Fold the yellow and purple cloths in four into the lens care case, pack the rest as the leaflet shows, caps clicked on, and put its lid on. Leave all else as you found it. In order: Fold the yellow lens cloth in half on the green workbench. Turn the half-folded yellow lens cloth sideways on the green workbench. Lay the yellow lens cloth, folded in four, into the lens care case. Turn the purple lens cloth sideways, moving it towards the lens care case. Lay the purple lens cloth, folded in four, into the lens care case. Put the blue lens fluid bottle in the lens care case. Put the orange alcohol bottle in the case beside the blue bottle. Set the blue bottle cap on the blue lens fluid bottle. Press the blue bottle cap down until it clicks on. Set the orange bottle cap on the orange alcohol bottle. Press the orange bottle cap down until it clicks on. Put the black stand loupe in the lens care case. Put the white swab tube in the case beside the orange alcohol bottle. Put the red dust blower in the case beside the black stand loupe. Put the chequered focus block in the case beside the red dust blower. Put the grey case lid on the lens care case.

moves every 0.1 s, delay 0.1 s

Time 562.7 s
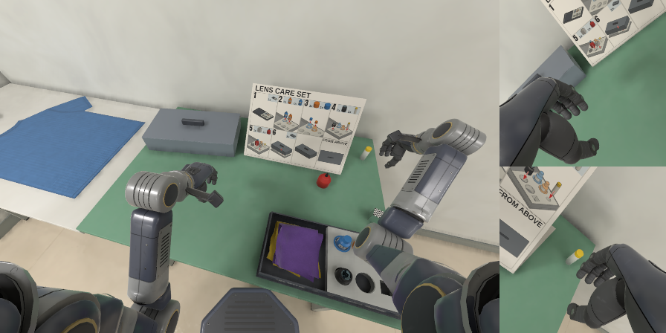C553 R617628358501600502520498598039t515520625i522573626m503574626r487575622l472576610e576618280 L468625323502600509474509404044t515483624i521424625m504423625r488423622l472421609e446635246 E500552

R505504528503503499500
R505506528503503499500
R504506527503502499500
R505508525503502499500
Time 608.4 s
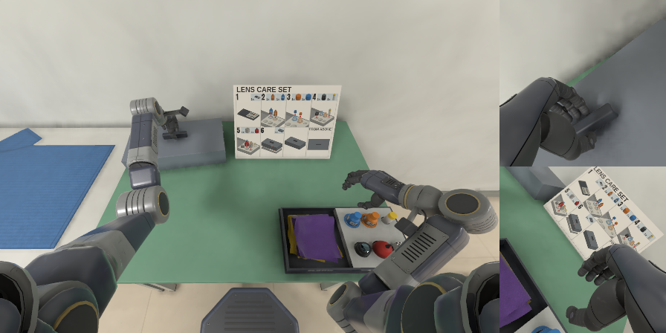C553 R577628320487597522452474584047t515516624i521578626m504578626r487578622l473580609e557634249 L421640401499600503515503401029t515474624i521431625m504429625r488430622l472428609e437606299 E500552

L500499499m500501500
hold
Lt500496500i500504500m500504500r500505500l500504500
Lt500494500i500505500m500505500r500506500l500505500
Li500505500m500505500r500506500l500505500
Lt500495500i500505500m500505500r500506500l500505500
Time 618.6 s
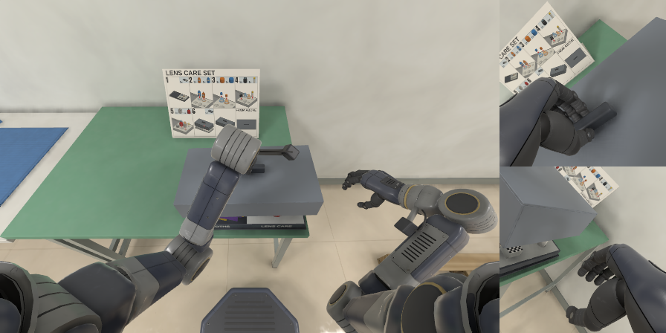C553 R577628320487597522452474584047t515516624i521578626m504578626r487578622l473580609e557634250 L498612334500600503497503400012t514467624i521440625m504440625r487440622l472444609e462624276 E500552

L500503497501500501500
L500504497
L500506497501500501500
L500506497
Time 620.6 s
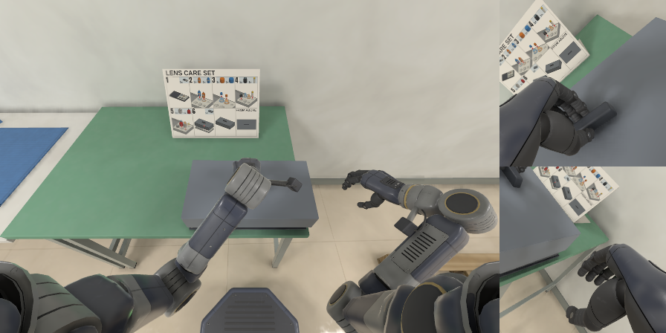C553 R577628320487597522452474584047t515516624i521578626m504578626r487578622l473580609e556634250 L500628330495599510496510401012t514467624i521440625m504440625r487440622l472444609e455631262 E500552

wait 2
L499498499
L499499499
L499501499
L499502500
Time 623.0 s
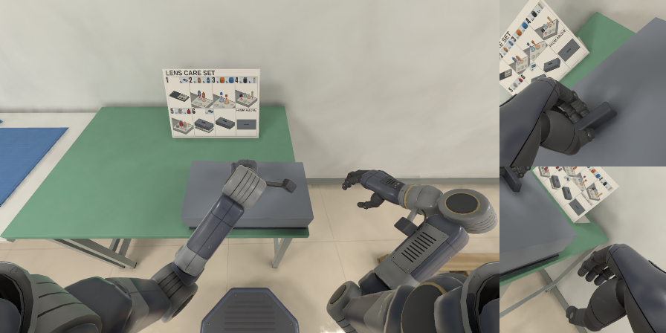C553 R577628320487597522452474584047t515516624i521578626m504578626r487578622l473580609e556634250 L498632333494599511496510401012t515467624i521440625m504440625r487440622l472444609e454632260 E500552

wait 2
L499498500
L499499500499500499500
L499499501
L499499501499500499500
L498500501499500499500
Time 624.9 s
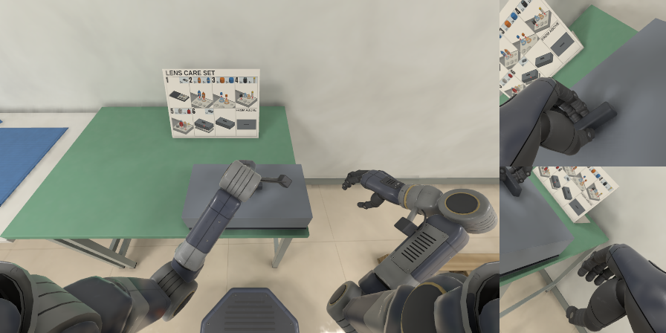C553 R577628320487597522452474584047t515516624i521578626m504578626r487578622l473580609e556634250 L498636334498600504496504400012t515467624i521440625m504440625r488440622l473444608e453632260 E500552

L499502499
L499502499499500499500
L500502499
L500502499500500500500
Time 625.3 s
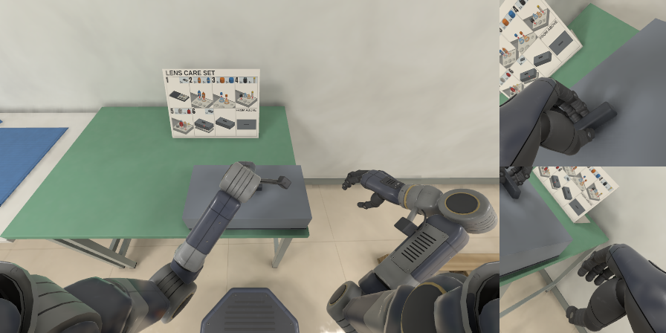C553 R577628320487597522452474584047t515516624i521578626m504578626r487578622l473580609e556634250 L498637334498600504496503400012t515467624i521440625m504440625r488440622l473444608e453632260 E500552

L499501498
L499501498
hold
hold
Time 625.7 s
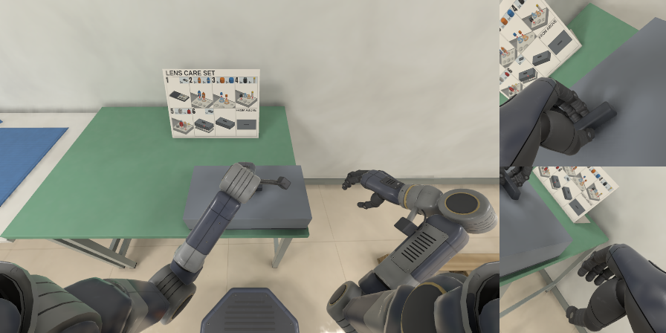C553 R577628320487597522452474584047t515516624i521578626m504578626r487578622l473580609e556634250 L498638334498600504496504400012t515467624i521440625m504440625r488440622l473444608e453632259 E500552

hold
L499501498
L499502498
L499503498
L499505498
L499506499
L499507499
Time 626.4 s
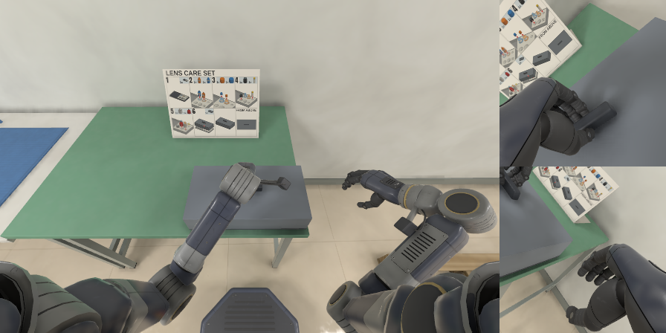C553 R577628320487597522452474584047t515516624i521578626m504578626r487578622l473580609e556634250 L498638335498600504496504400012t515467624i521440625m504440625r488440622l473444608e453632259 E500552

L499508499
L499510498
L499511498
L499512498t504466484r500506498l500499501
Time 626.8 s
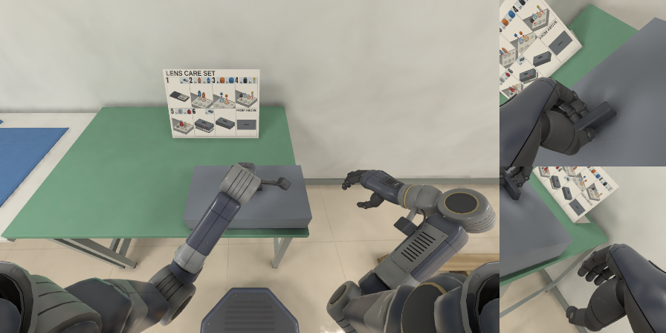C553 R577628320487597522452474584047t515516624i521578626m504578626r487578622l473580609e556634250 L498638335498600505496505400012t515467624i521440625m504440625r488440622l473444608e453632260 E500552

L499514498
L499515498
L498516498
hold
L498516498
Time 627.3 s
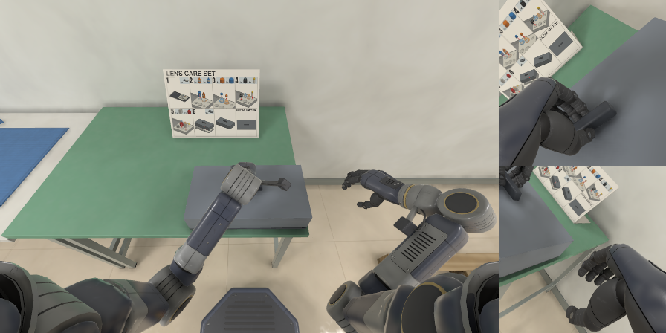C552 R577628321487597522452474584047t515516624i521578626m504578626r487578622l473580609e556634251 L498639336497600506496506400012t515467624i521440625m504440625r487441622l473444608e453632260 E500552

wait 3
L498517498
L498519498
L498520498
L498521498
L498522498
L498523498
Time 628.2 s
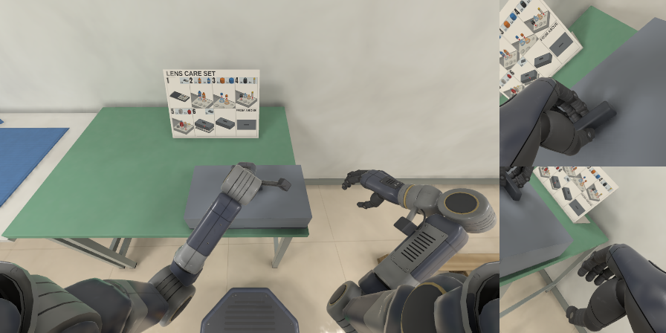C552 R577628321487597523452474584047t515516624i521578626m504578626r487578622l473580609e556634251 L498639336497600507495507400012t515467624i521440625m504440625r487441622l473445608e452633260 E500552

L498524498
L498525498
L498526498
L498527498
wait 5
L498529497
L498530497
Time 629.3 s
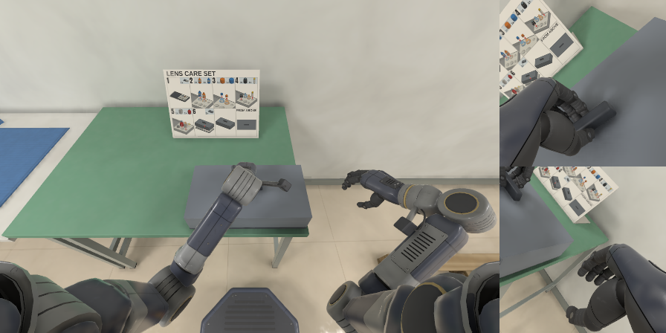C552 R577628321487597523452474584047t515516624i521578626m504578626r487578622l473580609e557634252 L498639336497600507495507400012t515467624i521441625m504441624r487441622l472445608e452633260 E500552

L498531497
L498532497
hold
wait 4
L498530498
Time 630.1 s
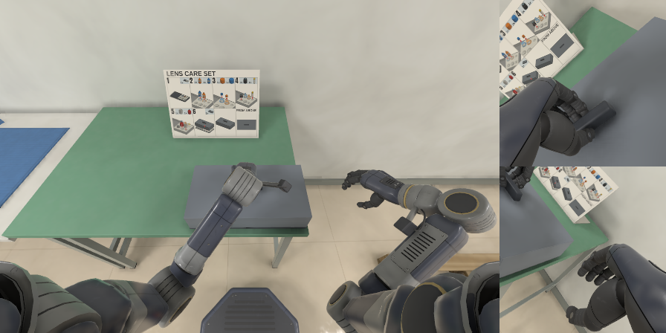C552 R577628321487597523452474584047t515516624i521578626m504578626r487578622l473580609e557634252 L498639337496600508495508400012t515467624i521441625m504441624r487441622l472444608e452633260 E500552

L498528498
L498526498
L498524498
L498522498
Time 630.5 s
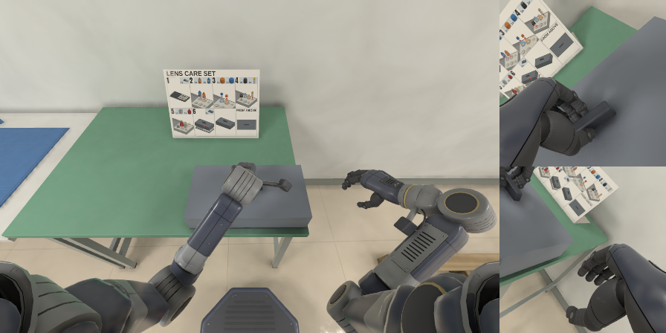C552 R577628321487597523452474584047t515516624i521578626m504578626r487578622l473580609e557634251 L498639336497600507495507400012t515467624i521441625m504441624r487441622l472445608e453633260 E500552

L498520498
L498518498
L498516498
L498514498
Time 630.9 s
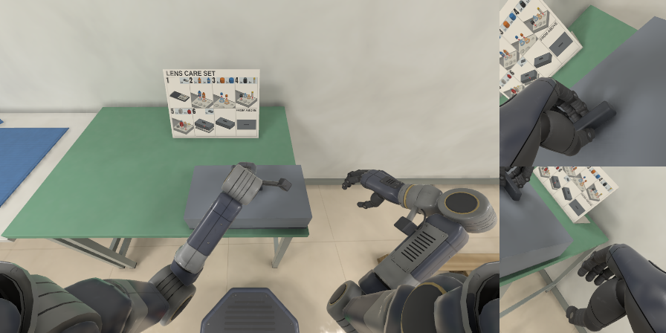C552 R577628321487597522452474584047t515516624i521578626m504578626r487578622l473580609e557634251 L498639336497600506495506400012t515467624i521441625m504441624r487441622l472445608e453632260 E500552

L498512498
L498510498
L498508498
L498506498
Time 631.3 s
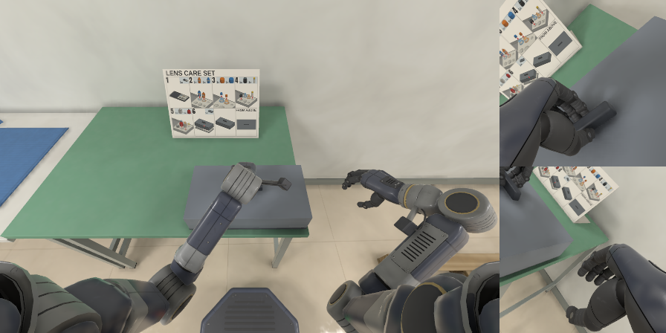C553 R577628320487597522452474584047t515516624i521578626m504578626r487578622l473580609e557634251 L498638335497600505496505400012t515467624i521440625m504441624r487441622l473445608e453632260 E500552

L498504498
L498502498
L498500499
L498498499
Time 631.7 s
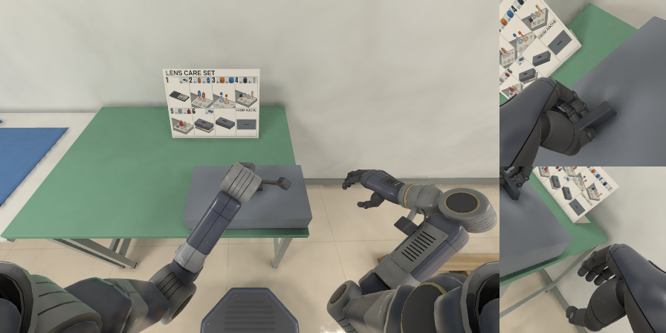C553 R577628320487597522452474584047t515516624i521578626m504578626r487578622l473580609e557634250 L498638335497600504496504400012t515467624i521440625m504440625r487441622l473445609e453632259 E500552

L498496499t504466484l500501500
hold
hold
hold
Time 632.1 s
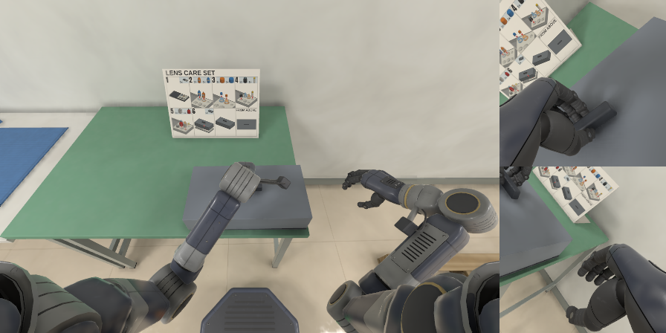C553 R577628320487597522452474584047t515516624i521578626m504578626r487578622l473580609e557634250 L498638334498600503496503400012t515467624i521440625m504441625r487441622l473445609e453632259 E500552

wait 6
L500499499
L500500499
L499501499
L499502499500500500500
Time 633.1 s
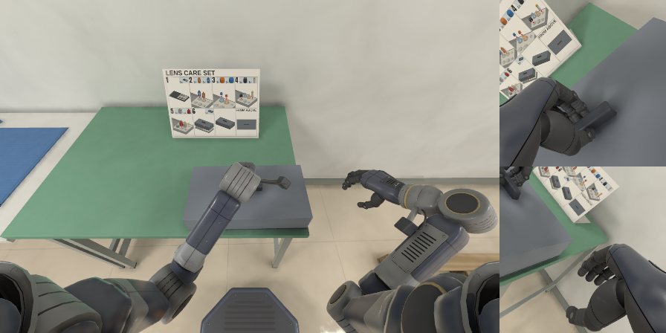C553 R577628320487597522452474584047t515516624i521578626m504578626r487578622l473580609e557634250 L498638334498600504496503400012t516467624i521440625m504441625r487441622l473445609e453632259 E500552

L499502499
L499503499
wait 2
L499505499
L499507498
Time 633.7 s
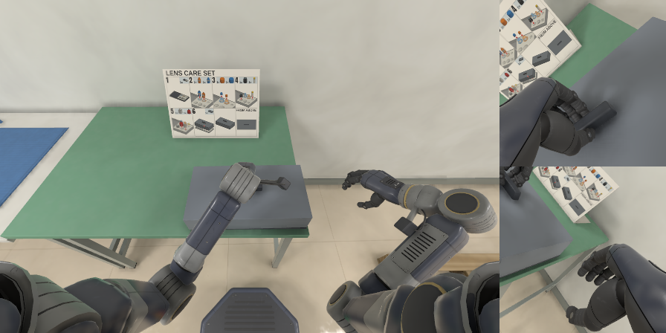C553 R577628320487597522452474584047t515516624i521578626m504578626r487578622l473580609e557634250 L498638335498600504495504400012t516467624i521440625m504441625r487442622l473445609e453632259 E500552

L499508498
L499510498
L498512498
L498513498
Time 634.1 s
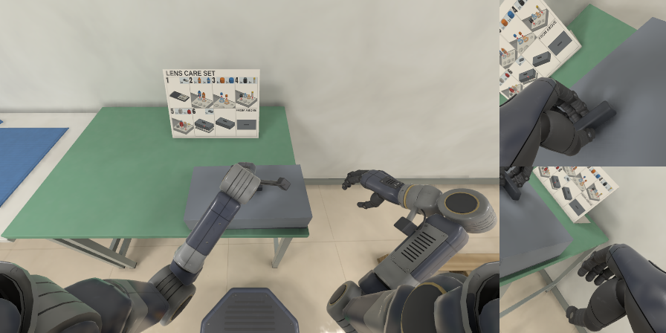C553 R577628320487597522452474584047t515516624i521578626m504578626r487578622l473580609e557634250 L498639335498600505495505400012t516467624i521440625m504441624r487442622l473445609e453632259 E500552

L498515498
L498517498
L498519497
L498520497
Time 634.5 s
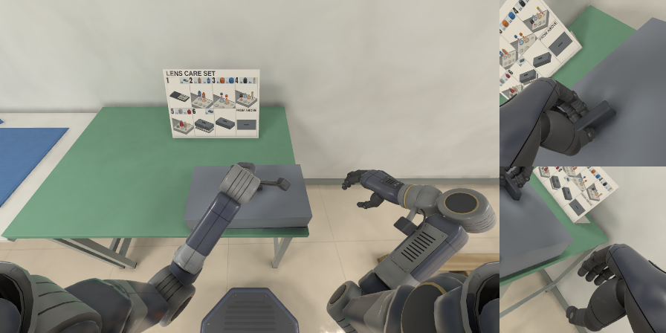C552 R577628321487597522452474584047t515516624i521578626m504578626r487578622l473580609e556634251 L498639336498600506495506400012t516467624i521441625m504441624r487442622l473445609e452633259 E500552

L498522497
L497524497
L497525497
L497527497
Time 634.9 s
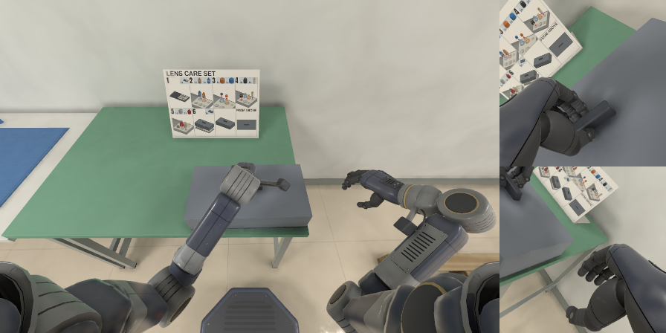C552 R577628321487597523452474584047t515516624i521578626m504578626r487578622l473580609e556634251 L498639336498600507495507400012t516467624i521441625m504441624r487442622l473445609e452633259 E500552

L497529497
L497530496
hold
hold
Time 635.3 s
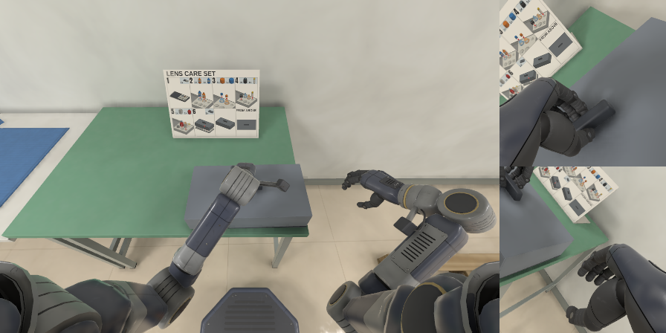C552 R577628321487597523452474584047t515516624i521578626m504578626r487578622l473580609e557634251 L498640336499600507495507400011t516467624i521440625m504441624r487442622l472442609e452633259 E500552

hold
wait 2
L497526497
L497523497
L497521497
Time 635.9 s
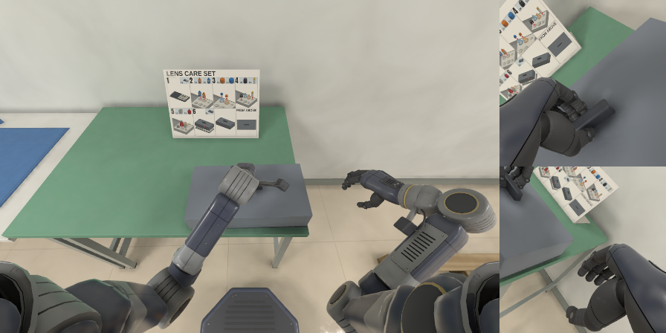C552 R577628321487597523452474584047t515516624i521578626m504578626r487578622l473580609e557634251 L498640336499600506495506400011t516467623i521440625m504441624r487442622l472442609e452633259 E500552

L497519497
L497516497
L497514497
L497511497
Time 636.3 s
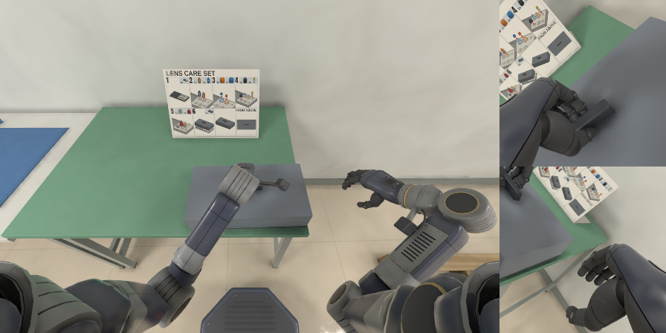C552 R577628321487597522452474584047t515516624i521578626m504578626r487578622l473580609e556634251 L498639336499600506495505400012t516467623i521440625m504441624r487442622l472442609e452633259 E500552

L497509497
L498507497
L498506498499500500500t502474490i500514495m501506498r501504499l500501500
L498504498t501491497i500505498m500502499r500501500
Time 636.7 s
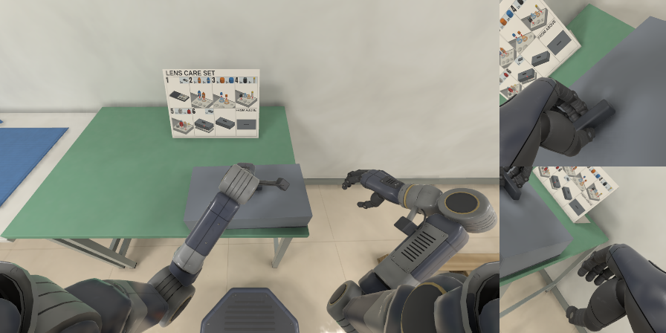C553 R577628320487597522452474584047t515516624i521578626m504578626r487578622l473580609e557634250 L498639335498600505495504400012t516467624i521440625m504441624r487442622l472443609e452632259 E500552

L498502498t500501500i500499500m500499500r500499500l500499500
Lt500502500i499498500m500498500r500498500l500498500
Lt500503500i500497500m500497500r500496500l500498500
Lt500503500i500496500m500496500r500495500l500495500
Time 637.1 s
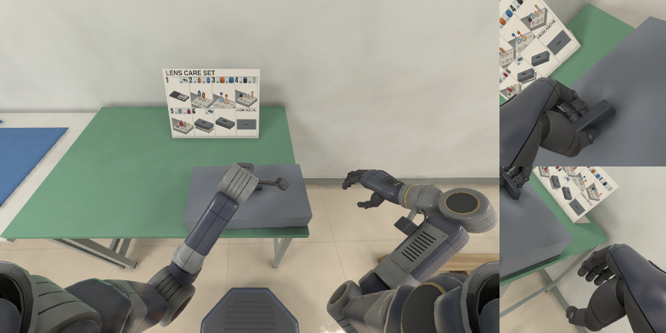C553 R577628320487597522452474584047t515516624i521578626m504578626r487578622l473580609e557634250 L497639335498600504495504400016t516469624i521438625m504439625r487440622l472442610e452632258 E500552

Lt499511500i500490500m500490500r500488500l500488500
Lt499512500r500491499
Lt498512500i500494500r500492500l501491500
Lt499508501i500499500m500498501r500498500l500495500
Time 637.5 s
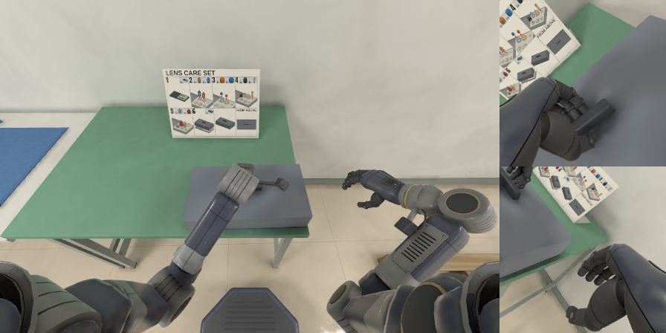C553 R577628320487597522452474584047t515516624i521578626m504578626r487578622l473580609e557634250 L497639335498600504495504400031t516476624i521429625m504430625r487430622l472431610e452633258 E500552

Lt499507501i500499500m500498501r500498500l500495500
hold
hold
hold
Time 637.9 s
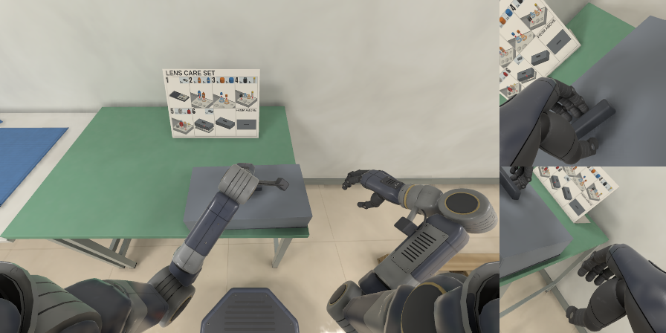C553 R577628320487597522452474584047t515516624i521578626m504578626r487578622l473580609e557634250 L497639335498600504495504400040t515482624i521427625m504427626r487427622l473424610e452632258 E500552

Rr500501500 L499500498i500498500m500498500r500498500l500498500
Rt500499500i500501500m500502500r500502500l500502500 L499493498
Rt500496500i500504500m500504500r500504500l500504500 L500484499t500505500i500496500m500496500r500496500l500496500
Rm500504500r500504500 L500476499500500500500t501500500
Rl500503500 L499473499t501501500i500495500m500495500r500495500l500495500
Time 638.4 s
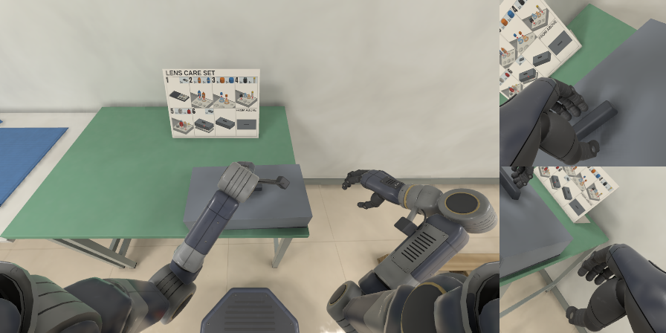C553 R577628320487597522452474584050t515515624i521579626m504580626r487580622l473582609e557634250 L497636334498600504495504400046t514486624i521425625m504425626r487425622l473422610e453632260 E500552

Rt500495500i500504500m500504500r500504500l500504500 L494476498501502500500t500501500i500496500m500496500r500495500
Rt500496500 L486481497501505500500t500502500i500496500m500496500l500496499
Rt500494500i500506500m500506500r500506500l500505500 L475486495501506499500t500504500i500495500m500495500r500495500l500495499
Rt500497500i500504500m500503500r500503500l500503500 L466488493502506499500t500503500i500497500m500497500l500497500
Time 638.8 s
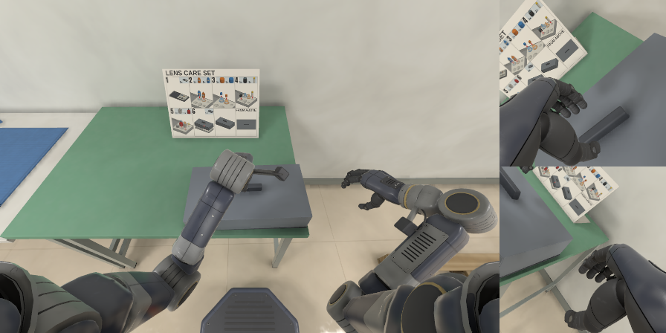C553 R577628320487597522452474584061t515509624i521584626m504585625r487585622l472588609e556634250 L493625334499600505490505401053t515487624i521419625m504419626r487419622l473417609e453631264 E500552

Rt500494500i500506499m500506500r500505500 L458490492502505499500t500506500i500494500m500494500r500494500l500496500
Rl500503499 L455491492501505499500t500503500i500497500m500497500r500497500
Rt500494500i500505500m500506500r500506500l500505498 L456494492501506499500t500507500i500493500m500493500r500493500l500496499
Ri500503500m500503500r500504500l500504498 L459497493502506500500t500503500i500497500m500497500r500497500l500499500
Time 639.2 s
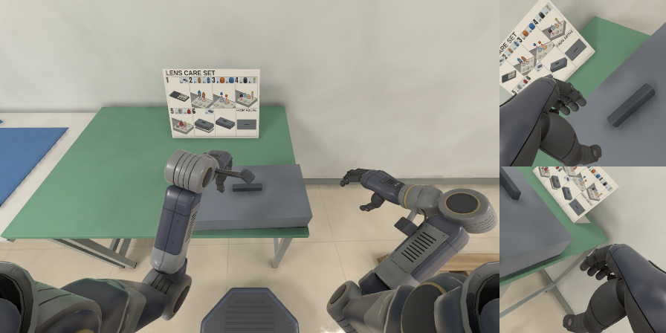C553 R577628320487597522452474584073t514503624i521591625m504591626r487591622l472592608e557634250 L475621331501600507482507402064t515492624i521414625m504414626r487413622l473412609e449633258 E500552

Rt500496500i500504500m500504500r500505500l500504498 L462499493501505500500t500506500i500494500m500494500r500494500l500496499
Rt501496500i500504500m500504500r500504500l500504498 L463499493501505500500i500497500r500497500
L464500494501506500500t500506500i500495500m500495500r500495500l499494498
Rt500497500i500503500m500504500r500503500l499506497 L464500494500506500500m500496500
